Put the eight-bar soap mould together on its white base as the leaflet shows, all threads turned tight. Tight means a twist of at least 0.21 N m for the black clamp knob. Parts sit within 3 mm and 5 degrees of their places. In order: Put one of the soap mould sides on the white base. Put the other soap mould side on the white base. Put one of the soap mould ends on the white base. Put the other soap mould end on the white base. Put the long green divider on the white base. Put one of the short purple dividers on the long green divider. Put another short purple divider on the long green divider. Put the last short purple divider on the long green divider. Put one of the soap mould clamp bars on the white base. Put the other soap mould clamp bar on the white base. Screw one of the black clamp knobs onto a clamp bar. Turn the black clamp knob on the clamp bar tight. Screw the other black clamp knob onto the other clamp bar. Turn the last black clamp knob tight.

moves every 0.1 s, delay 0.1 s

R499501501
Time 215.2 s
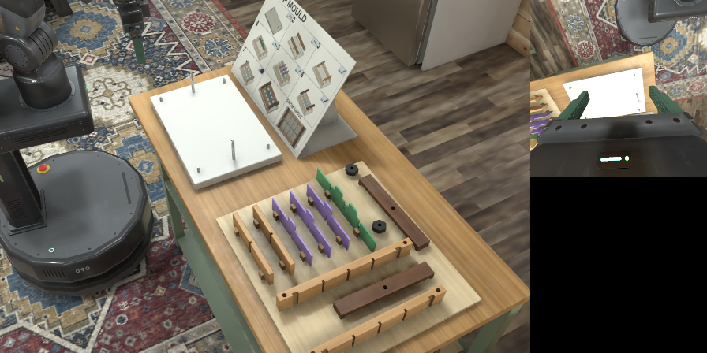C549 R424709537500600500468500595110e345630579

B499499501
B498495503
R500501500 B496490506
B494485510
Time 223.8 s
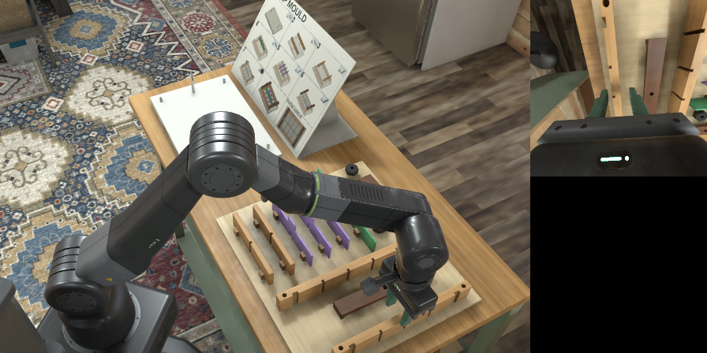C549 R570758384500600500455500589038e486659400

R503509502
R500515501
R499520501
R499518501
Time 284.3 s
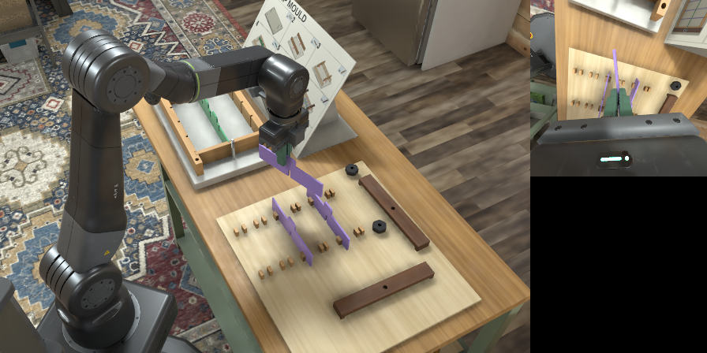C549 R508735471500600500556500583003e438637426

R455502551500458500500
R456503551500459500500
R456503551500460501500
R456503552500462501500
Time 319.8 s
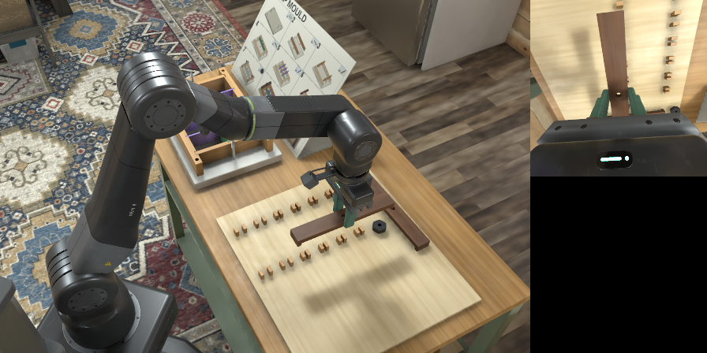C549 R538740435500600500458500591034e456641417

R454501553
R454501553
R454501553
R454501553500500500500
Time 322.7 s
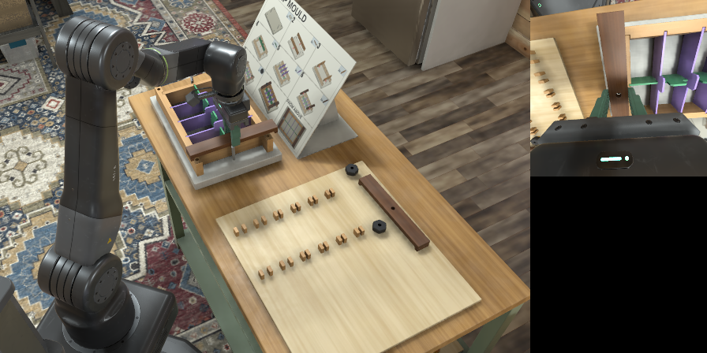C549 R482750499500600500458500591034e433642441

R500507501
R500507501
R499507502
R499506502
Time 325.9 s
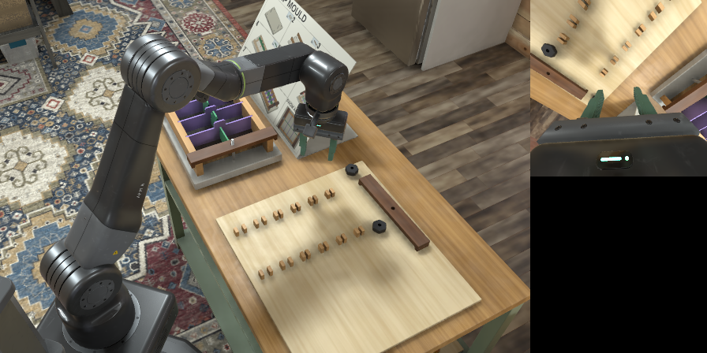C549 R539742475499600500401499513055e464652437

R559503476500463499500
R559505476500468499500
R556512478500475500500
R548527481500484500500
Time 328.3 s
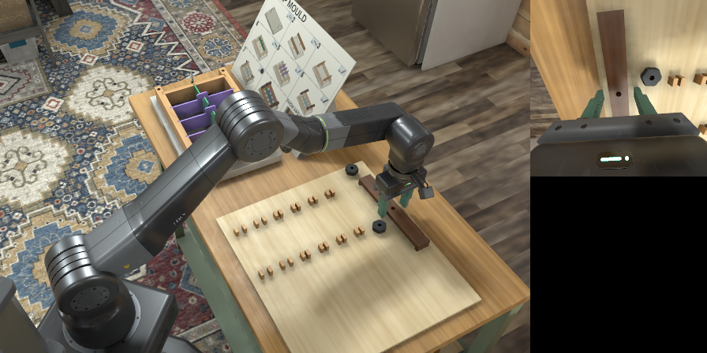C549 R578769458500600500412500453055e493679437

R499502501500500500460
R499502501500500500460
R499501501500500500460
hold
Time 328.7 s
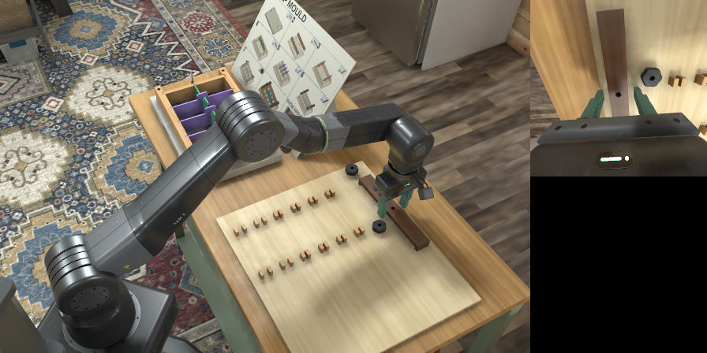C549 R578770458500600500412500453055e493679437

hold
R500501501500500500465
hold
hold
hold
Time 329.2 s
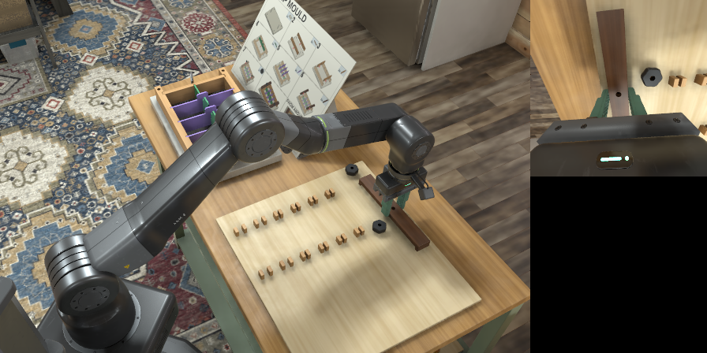C549 R578770458500600500412500453034e493679437

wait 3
R499489501
R498474501
R494456502
R487447505
R471449511
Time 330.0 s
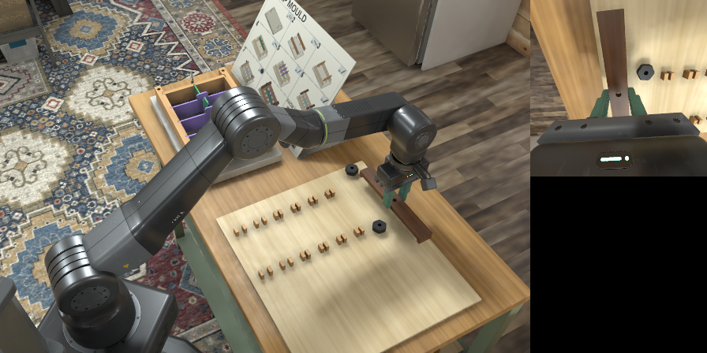C549 R577756458500600500412500453034e488671435

R455460517
R443477521
R438492524
R436500527499498501500
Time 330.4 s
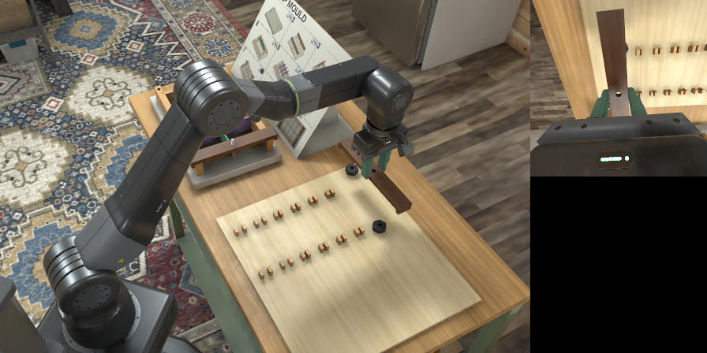C549 R557741465500600500412500453034e470655435

R437501531500496501500
R440501535500492500500
R442501538500486500500
R444501541500480501500
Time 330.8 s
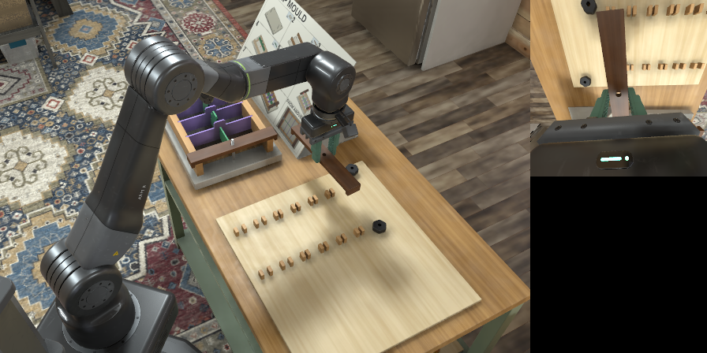C549 R530741479501600500417500445034e454647437

R447501544500475501500
R450502548500472500500
R452502550500471500500
R454501552500471501500
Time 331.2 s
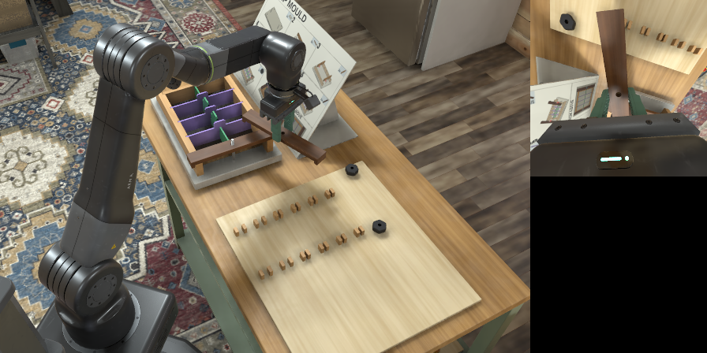C549 R508741498501600500443500418034e444646444

R455501553500471501500
R455502553500471501500
R455502553501471500500
R456502554501471500500
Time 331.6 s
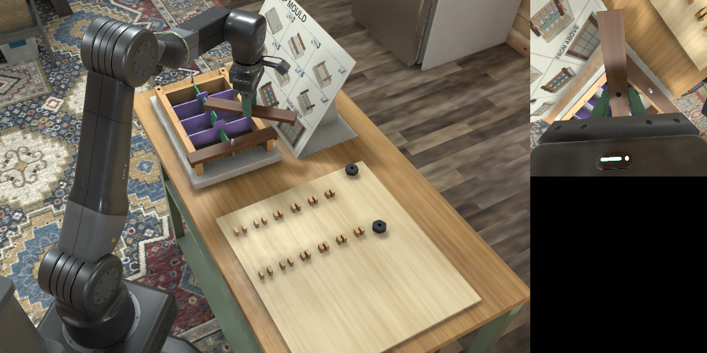C549 R488741521500600499484499401034e436650455

R456501554500471500500
R456501554500473501500
R455502553500476501500
R456502552501481500500
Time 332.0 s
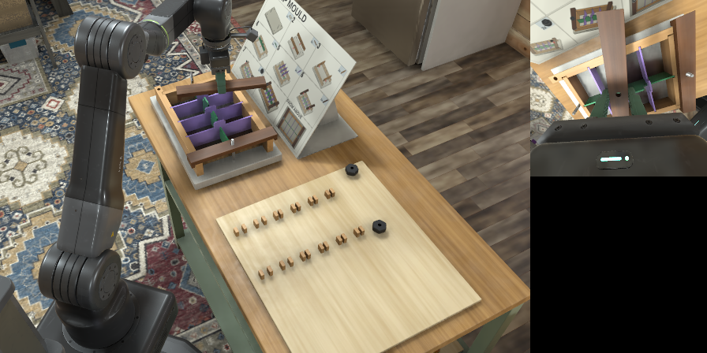C549 R469741544500600499526499403034e429659468

R458504550501487500500
R466509541500493501500
R475515531500497501500
R487515518
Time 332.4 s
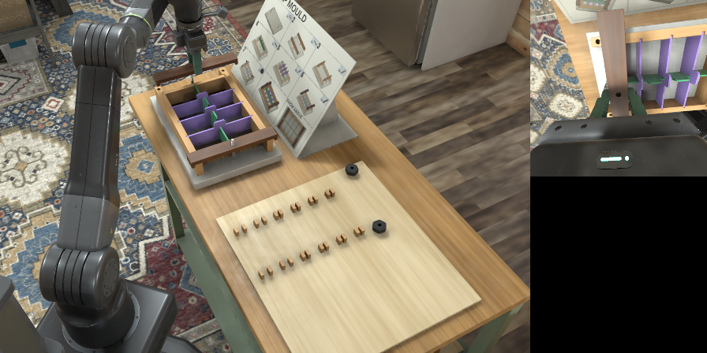C549 R452743563500600499542499409034e423671480

R495512507
R498507502
R499503502
hold
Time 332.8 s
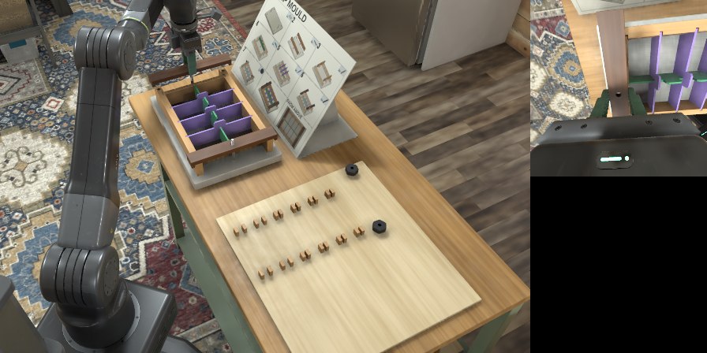C549 R450747566499600500543500409034e422672482

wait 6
R499502502
hold
hold
hold
R500503502
R500504502
R500505502
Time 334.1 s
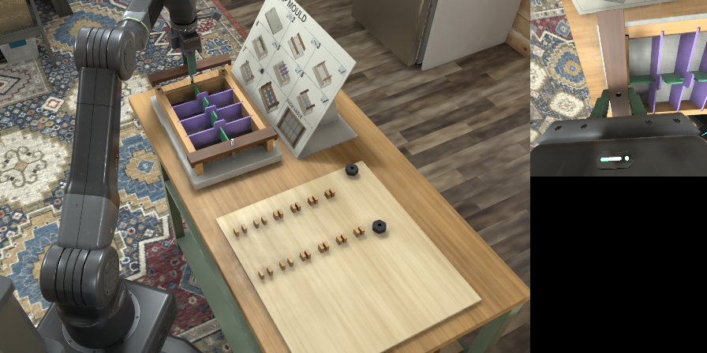C549 R450747566499600500542500409034e422673482

R500506502
R499507502
R499507501
R499507501
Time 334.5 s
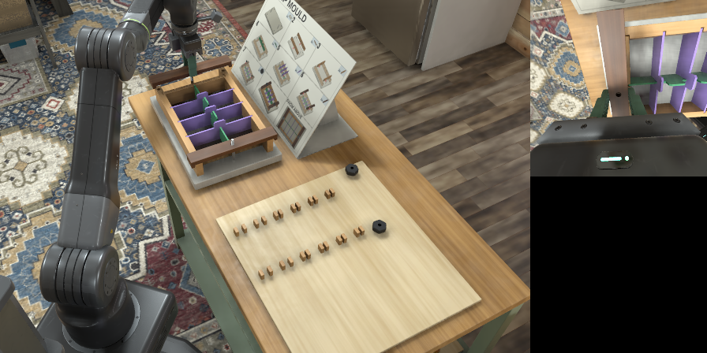C549 R450749566499600500542500409034e422673482

R500508502
R500508502
R500507502
R499506501
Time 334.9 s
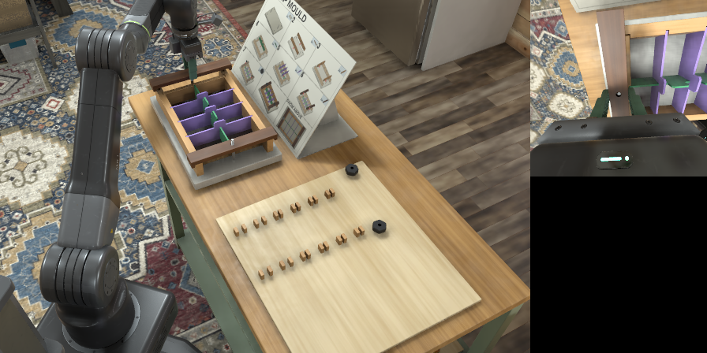C549 R450752566499600500542500409034e422674483

R499507501
R499507502
R500507502
R500507501
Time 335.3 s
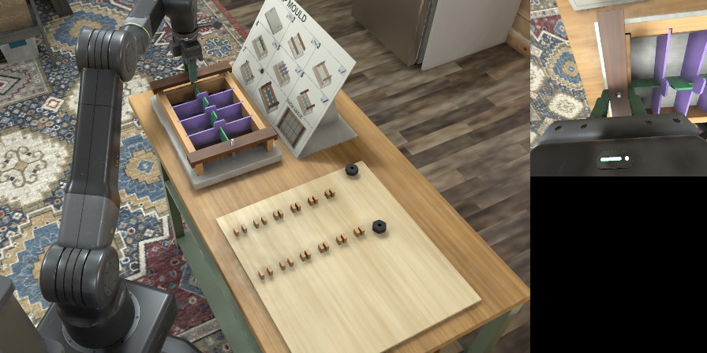C549 R450754566499600500542500409034e422674483

R499507501
R499506502
hold
hold
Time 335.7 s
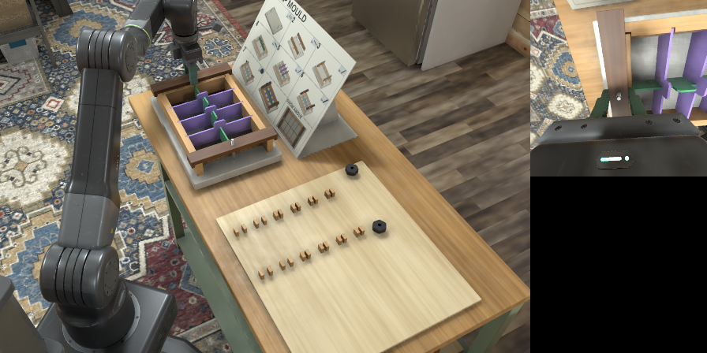C549 R450756566500600500542500409034e422675483

R499502502
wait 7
R500502502500500500513
hold
hold
hold
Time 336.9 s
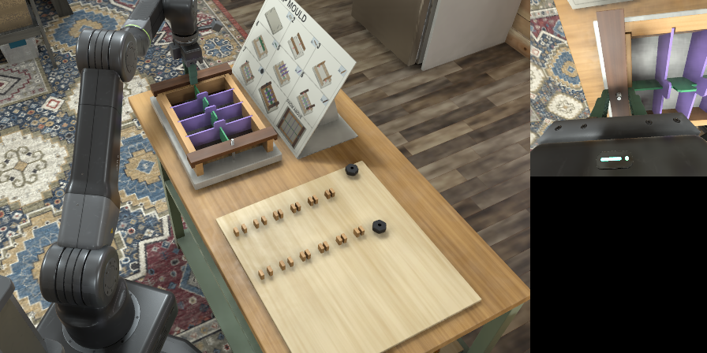C549 R450756566500600500542500409045e422675483

R499499501
R499489501
R502478498500500500504
R513473484500501500500
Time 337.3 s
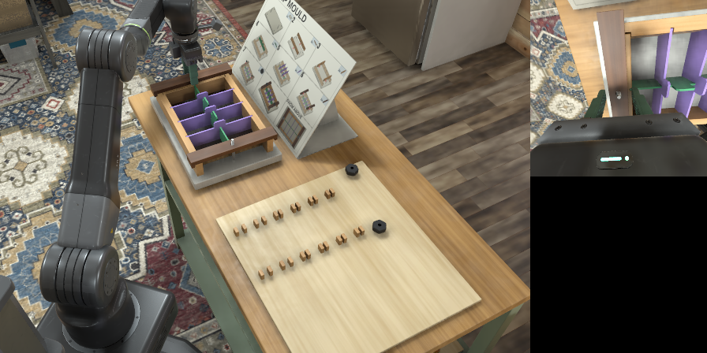C549 R450752566500600500542500409051e422673482

R524475467
R532484454500503500500
R535494448499505500500
R537500446499507500500
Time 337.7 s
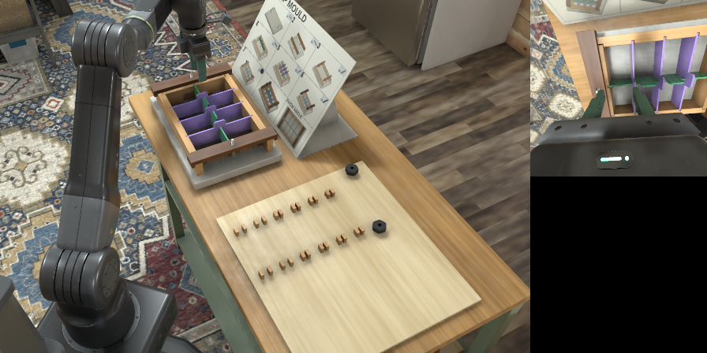C549 R461743550500600500539501408051e428658468

R538501446499509500500
R538501445499511499500
R537501445499512499500
R537502445500512500500
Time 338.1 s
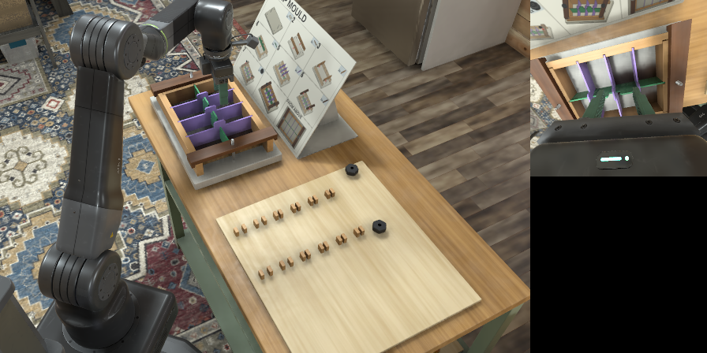C549 R478742525500600500526500403051e434648453

R538502445500511500500
R538501446499511499500
R538501446499512499500
R540501448499512500500
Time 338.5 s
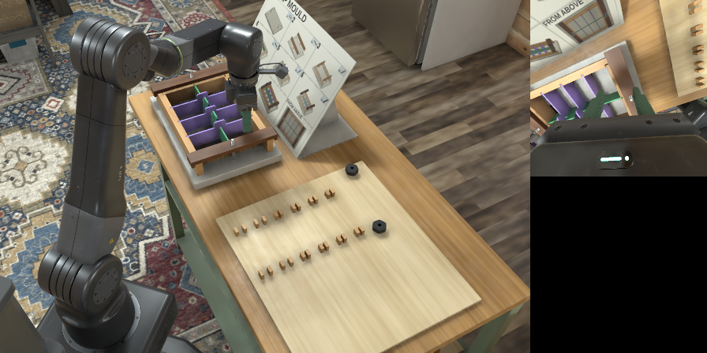C549 R494743501500600500508500400051e439643440

R544501451499511500500
R550501457499511500500
R556501467499511499500
R561502484499511499500
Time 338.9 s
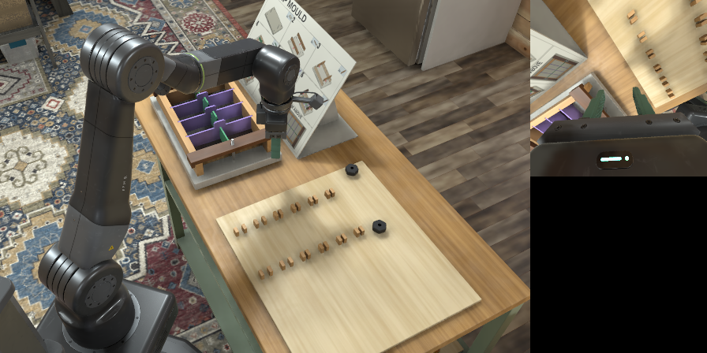C549 R515742480499600500491500400051e449643434

R564502501499510499500
R563504518499508500500
R558508529500507500500
R551522531
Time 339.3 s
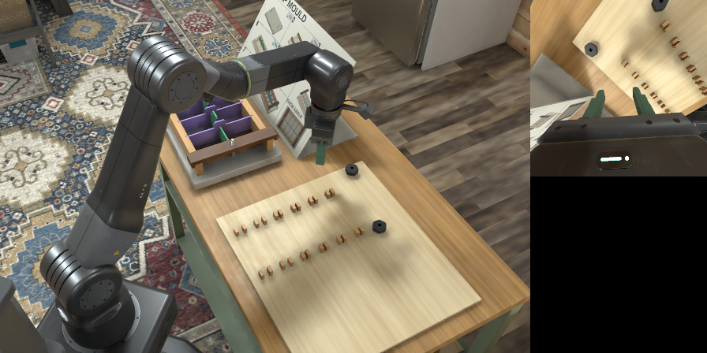C549 R542743482499600500477499403051e467657443

R541535526500502499500
R525541517
R510537508
R502526504
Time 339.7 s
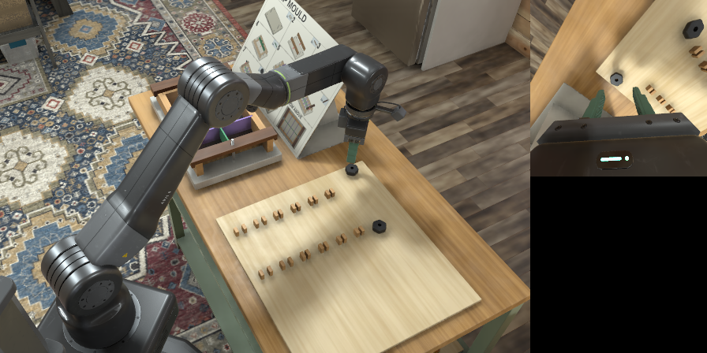C549 R557757490499600499474499403051e479672451

R499516502
R499508502
R499504501
hold
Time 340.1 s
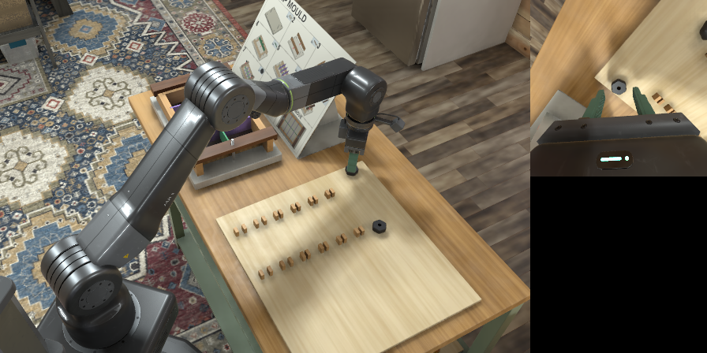C549 R558763491500600500474500403051e479674452

hold
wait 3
R499507501
R499514501
R499518501
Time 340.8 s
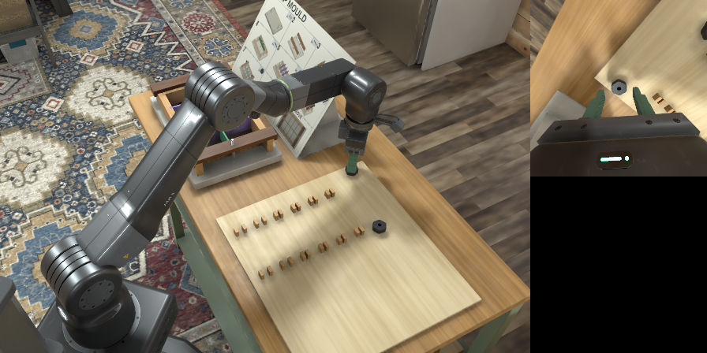C549 R557764491500600500474500403051e480674452

R500517501
R500513501
R499509501
R499505501
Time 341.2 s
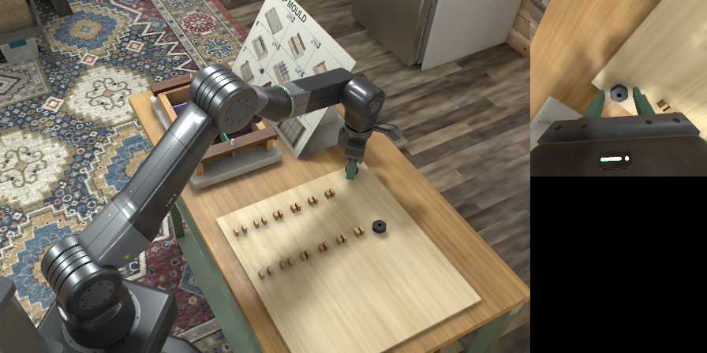C549 R558770491500600500474500403051e481676453

hold
R499501501500500500460
R499501501500500500460
R500501501500500500460
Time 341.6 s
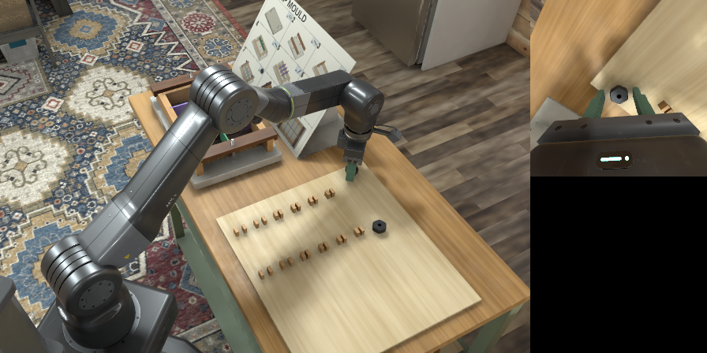C549 R557771491500600500474500403049e481676453

R500502501500500500460
R499502501500501500468
hold
hold
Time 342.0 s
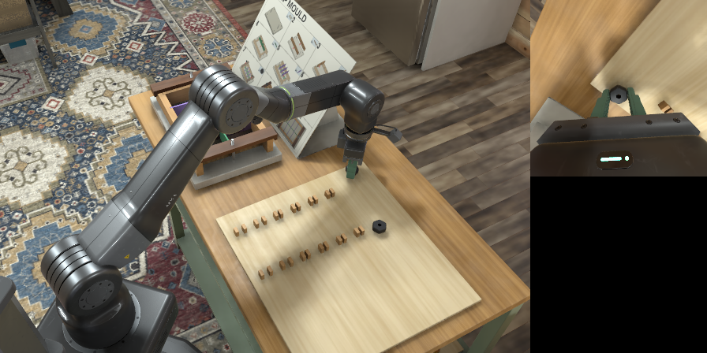C549 R557771491500600500474500404032e481676453

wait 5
R499489501
R499474501500499500500
R498456500500497499500
R494447497499495500500
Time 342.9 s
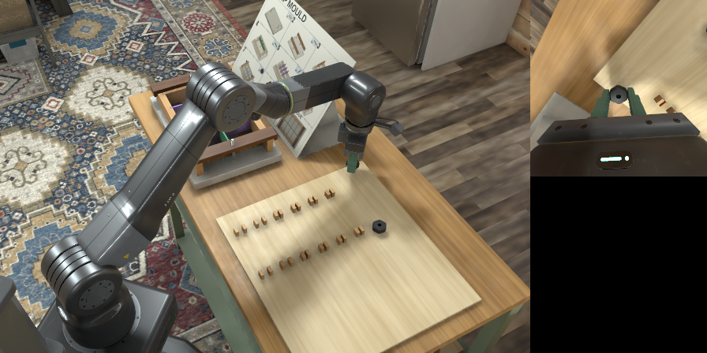C549 R557760490500600500475500403032e478672451

R481448490499488500500
R466459485500481500500
R449477490500476500500
R437494500499474501500
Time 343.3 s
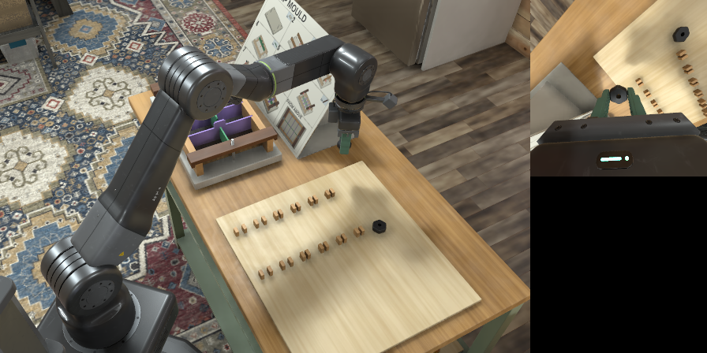C549 R543742485500600501501501400032e465656443

R433502509499473501500
R433502514500473500500
R433501516500472500500
R433501518500473501500
